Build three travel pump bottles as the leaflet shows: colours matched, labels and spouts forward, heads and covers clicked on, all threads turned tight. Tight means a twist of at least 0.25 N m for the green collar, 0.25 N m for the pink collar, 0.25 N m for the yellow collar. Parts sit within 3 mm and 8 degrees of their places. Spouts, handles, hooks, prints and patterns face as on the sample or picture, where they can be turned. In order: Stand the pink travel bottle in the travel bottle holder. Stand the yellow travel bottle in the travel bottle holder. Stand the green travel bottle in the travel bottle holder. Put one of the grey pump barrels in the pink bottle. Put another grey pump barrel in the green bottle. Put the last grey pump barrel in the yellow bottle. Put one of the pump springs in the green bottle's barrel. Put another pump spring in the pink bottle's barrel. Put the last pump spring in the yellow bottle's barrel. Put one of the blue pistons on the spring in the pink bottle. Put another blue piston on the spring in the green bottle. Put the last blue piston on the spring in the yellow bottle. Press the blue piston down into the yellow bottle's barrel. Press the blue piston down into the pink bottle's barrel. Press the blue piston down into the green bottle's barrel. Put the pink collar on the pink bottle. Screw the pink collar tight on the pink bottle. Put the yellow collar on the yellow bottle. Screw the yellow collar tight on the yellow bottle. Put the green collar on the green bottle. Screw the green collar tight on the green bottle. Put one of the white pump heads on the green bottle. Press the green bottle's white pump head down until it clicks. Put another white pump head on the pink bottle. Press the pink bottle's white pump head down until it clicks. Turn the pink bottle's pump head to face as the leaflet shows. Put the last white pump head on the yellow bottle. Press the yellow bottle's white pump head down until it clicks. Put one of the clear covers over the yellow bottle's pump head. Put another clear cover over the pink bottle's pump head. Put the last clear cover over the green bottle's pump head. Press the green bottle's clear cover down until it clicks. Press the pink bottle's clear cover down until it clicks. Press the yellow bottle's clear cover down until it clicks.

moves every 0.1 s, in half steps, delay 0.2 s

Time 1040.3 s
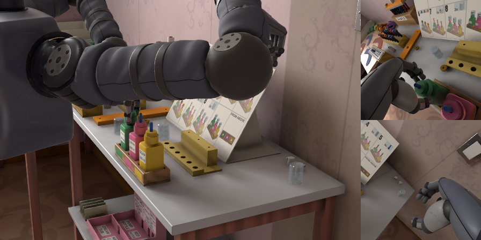C520 R540566523500600500578500562037t515521625i524573625m506573625r490540566l479539560e520543430 L467616584500600500489500401038t515480625i524427625m506427625r490460566l478461560e427538622

hold
hold
hold
L500500498
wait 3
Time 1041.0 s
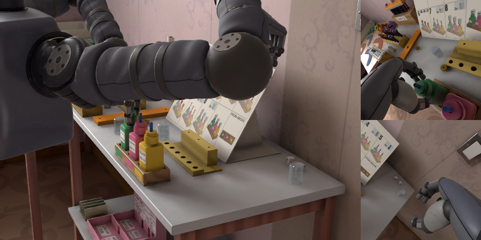C520 R540566523500600500578500562037t515521625i524573625m506573625r490540566l479539560e520543430 L467616584500600500489500401038t515480625i524427625m506427625r490460566l478461560e428538622

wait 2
L500498500
L500498502500500498500
hold
L500500500
hold
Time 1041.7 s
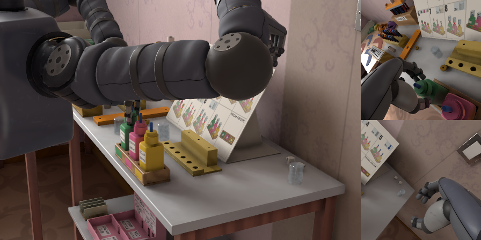C520 R540566523500600500578500562037t515521625i524573625m506573625r490540566l479539560e520543430 L467616584500600500489500401038t515480625i524427625m506427625r490460566l478461560e428538622

hold
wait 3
L498500500499500502500
hold
hold
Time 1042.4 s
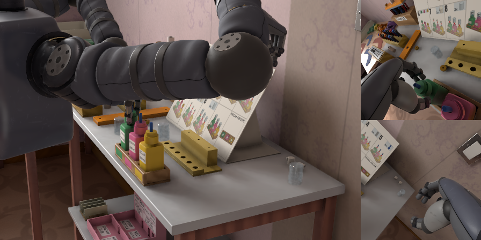C520 R540566523500600500578500562037t515521625i524573625m506573625r490540566l479539560e520543430 L467616584500600500489500401038t515480625i524427625m506427625r490460566l478461560e428538622

hold
L500500500
L500500500501502498500
hold
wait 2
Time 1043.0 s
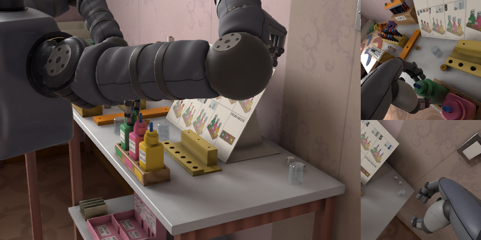C520 R540566523500600500578500562037t515521625i524573625m506573625r490540566l479539560e520543430 L467616584500600500488500401038t515480625i524427625m506427625r490460566l478461560e427538622

hold
L500500500500498500500
hold
hold
hold
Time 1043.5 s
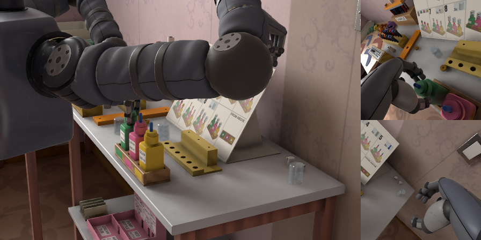C520 R540566523500600500578500562037t515521625i524573625m506573625r490540566l479539560e520543430 L467616584500600500488500401038t515480625i524427625m506427625r490460566l478461560e427538622

hold
L500500500500498502500
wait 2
L498500500
hold
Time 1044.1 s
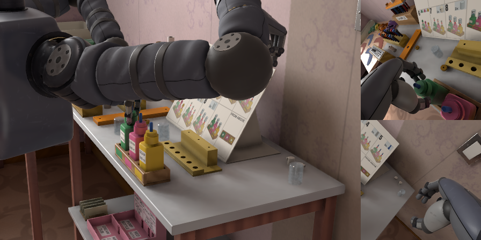C520 R541566523500600500578500562037t515521625i524573625m506573625r490540566l479539560e520543430 L467616584499600500489500401038t515480625i524427625m506427625r490460566l478461560e428538622

L498500500500502500500
hold
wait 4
L502500501501500498500
hold
